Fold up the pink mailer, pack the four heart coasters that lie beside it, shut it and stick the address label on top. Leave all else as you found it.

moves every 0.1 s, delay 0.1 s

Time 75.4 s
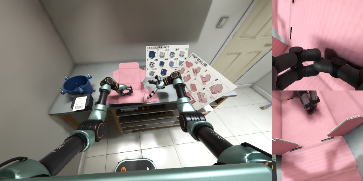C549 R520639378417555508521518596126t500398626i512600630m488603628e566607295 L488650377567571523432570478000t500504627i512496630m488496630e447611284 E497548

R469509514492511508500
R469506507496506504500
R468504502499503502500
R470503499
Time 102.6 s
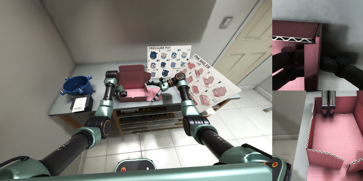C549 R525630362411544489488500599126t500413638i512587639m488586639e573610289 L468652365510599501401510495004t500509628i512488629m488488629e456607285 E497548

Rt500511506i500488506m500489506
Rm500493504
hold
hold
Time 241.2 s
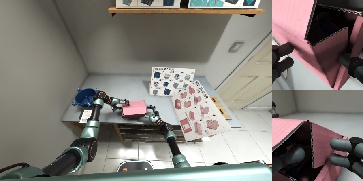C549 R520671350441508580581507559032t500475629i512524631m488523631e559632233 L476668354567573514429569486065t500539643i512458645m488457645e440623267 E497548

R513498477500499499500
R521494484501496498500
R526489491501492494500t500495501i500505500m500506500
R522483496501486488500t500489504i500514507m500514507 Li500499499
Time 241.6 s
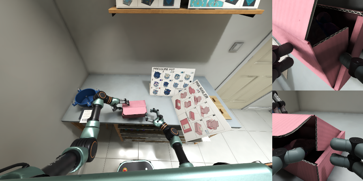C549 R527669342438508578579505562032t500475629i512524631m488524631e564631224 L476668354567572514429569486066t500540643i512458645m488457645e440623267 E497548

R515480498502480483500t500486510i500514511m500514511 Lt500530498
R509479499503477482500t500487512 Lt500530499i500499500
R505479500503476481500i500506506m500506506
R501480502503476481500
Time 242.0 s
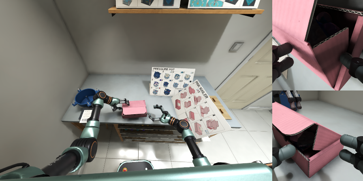C549 R533660339421525555553484583065t500458642i512540642m488540642e583628230 L475668354567573514429569486067t500541643i512456645m488457645e440623267 E497548

R495482504503476482500t500499501 Li500501500
R488483506503476483500
R480483509504474484500
R472485511504474485500
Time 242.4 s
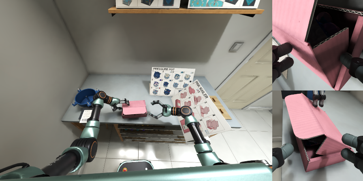C549 R530654340415541532521471593068t500457643i512542644m488541643e585628240 L475668354567573514429569486067t500541643i512457645m488457645e439623267 E497548

R466486512505474485500
R461488512504474485500
R460491510503477487500 Lt500529499
R461498506502486492500
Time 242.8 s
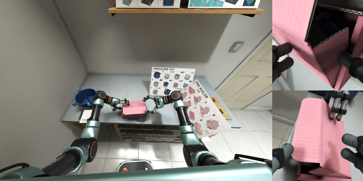C549 R514648344419559502476465591067t500457643i512541644m488541643e565627265 L476668354567573514429569486066t500541643i512457645m488457645e440623267 E497548

R466504502501494497500
R480505500
hold
R501500501500500500500 Lt500530499
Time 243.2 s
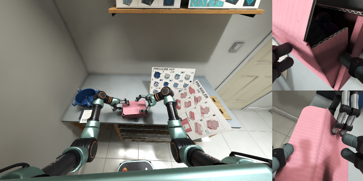C549 R506650344421561498470465589067t500457643i512541644m488541643e556626268 L476668354567573514429569486066t500540643i512457645m488457645e440623267 E497548

hold
R500503502
R499511502
R499518503499501499500
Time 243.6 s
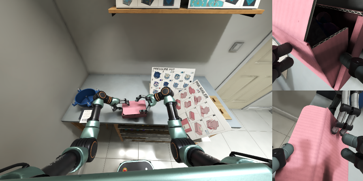C549 R506651344421561498470465589067t500457643i512541644m488541643e556626268 L476668354567573514429569486066t500540643i512457645m488457645e440623267 E497548

R499521504
R499520506
R499520509
R499519512
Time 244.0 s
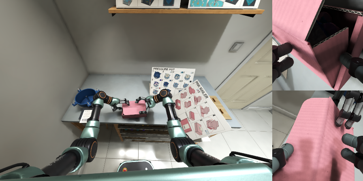C549 R505658346421562498470466589067t500457643i512541644m488541643e556626268 L476668354567573514429569486066t500540643i512457645m488457645e440623267 E497548

R499517514 Lt500530499
R499514514500501500500t500501500
R500513513497504500500
R500511511494505500500
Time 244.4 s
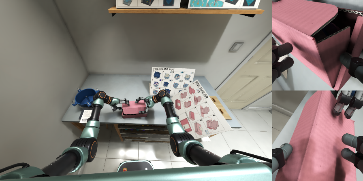C549 R505665351421562497471467590069t500455643i512541644m488541643e556624273 L476668354567573514429569486066t500540643i512457645m488457645e440623267 E497548

R500506507t500503500
R500502504t500504499
Rt500505499
hold
R500502503500502499500t500505500
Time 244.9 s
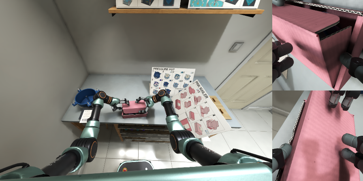C549 R505667352421561497475472592069t500455642i512541644m488541643e556622276 L476668354567573514429569486066t500540643i512457645m488457645e440623267 E497548

R500504505496505499500
R501507505493507500500t500505500
R501510503491508500500
R502511498491508500500t500505500
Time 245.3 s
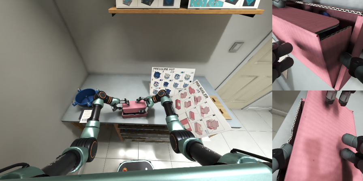C549 R506668353421562498481478596068t500456642i512541644m488542643e556622276 L476668354567573514429569486066t500541643i512457645m488457645e440623267 E497548

R502511490
R502513481498501499500
R502514477t500505500m500491500
R502514476m500485500
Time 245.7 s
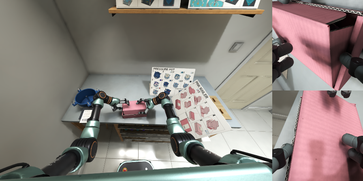C549 R506671350421562500486482597072t500458642i512541644m488553643e557624272 L476668354567573514429569486066t500540643i512457645m488457645e440623267 E497548

R502516473t500498501m500477501
R501512478t500497500m500479500
R500507487t500497500m500485499
hold
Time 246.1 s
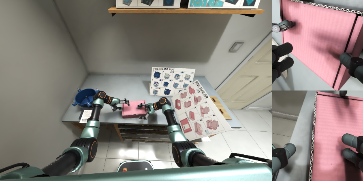C549 R507675341421562500486482597065t500459643i512541644m488541643e557628262 L476668354567573514429569486066t500540643i512457645m488457645e440623267 E497548

R500503498t500499500
Lt500531498
R500502498m500493500 L500511496
R500499498m500494500 L500498496
R500494498m500495500 L496483497498499499500
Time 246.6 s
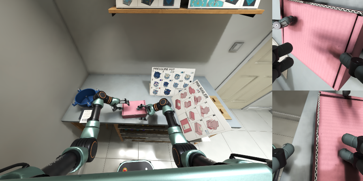C549 R507675340421562500486482597065t500458642i512541644m488538643e557628262 L476668354567573514429569486067t500541643i512457645m488457645e440623267 E497548

R500489498499500500500m500497500 L484472498497496499500t500525497
R499484497m500503500 L475466501496491497500t500501499
R499482497m500506500 L469474505493483496500t500481502
R501482498m500507500 L467485509490476496500t500478502
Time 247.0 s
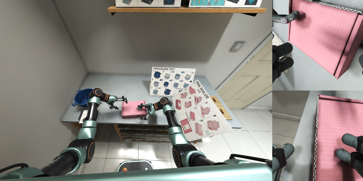C549 R507671338422562499486484598064t500458642i512541644m488536643e558628259 L469656353567572516432569476090t500564642i512457645m488457645e434623264 E497548

R504482500 L466491512489473496500t500485501
R508483501 L467492513489472496500t500493500
R508484503 L466492513489472495500t500497500
R507487505500501501500 L466492511489473495500
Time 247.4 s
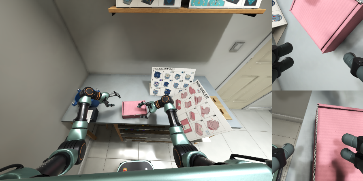C549 R509664339422562499486484598066t500458642i512541644m488541643e559628260 L457653358563572528449567446071t500546644i512457645m488457645e426623263 E497548

R503492511499502501500 L465492511489472495500
R498497515499502501500 L466491511490472495500
R496499518499503501500 L465491511490472494500
R496500518 L464491511490472494500
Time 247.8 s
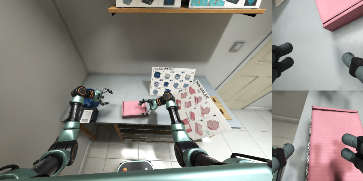C549 R510661343421561500488485598067t500458642i512541644m488541643e560627264 L442650364555573541480559422070t500544644i512457645m488457645e418621262 E497548

R497499518500503501500 L465491510490472494500
R497498518500503501500 L465491510490472494500
R497499517499504500500 L465491509491472494500
R497499518499503500500 L464491508491472493500
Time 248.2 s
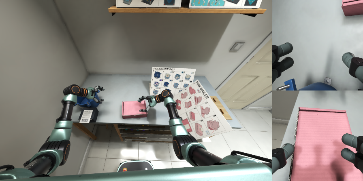C549 R509661351420560503492485599067t500458642i512541644m488541643e559624270 L427647368544575549518546413070t500544644i512457645m488457645e411619262 E497548

R497499518500503501500 L464491508491471493500
R498498516500503501500 L464491508492471493500
R498498513500503500500 L466491507493472493500
R498498512500503500500 L466491506493473494500
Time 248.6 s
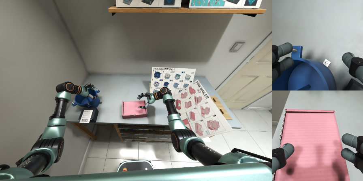C549 R507660359420559506497486599067t500458642i512541644m488541643e558620277 L410643373528578555560530426070t500544644i512457645m488457645e404614263 E497548

R498499510 L470491505494476494500
R499498508500502500500 L477493503495481495500
R500499504 L488496501497489498500
L496498500499496500500
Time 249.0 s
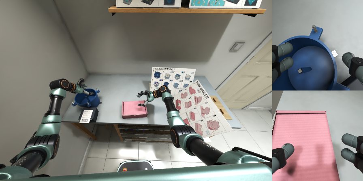C549 R506660363420560508499487599067t500458642i512541644m488541643e558619279 L399640375518581556581520444070t500544644i512457645m488457645e402611266 E497548

hold
hold
hold
hold
R501499499 L502499498
